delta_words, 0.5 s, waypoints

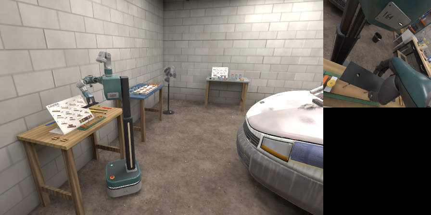R -725 555 1692, -2 100 -4, 86 -1 -51, 46, tips 15 13 124, 24 73 125, 6 76 125, -10 42 56, -22 42 51. Base. Camera 768, 0 33 94, 100 0 0

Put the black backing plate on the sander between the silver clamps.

R right 25 down 68 near 7 ccw 3 close 14t501511499i499494499m500496499r500500501l501499501 B500500500
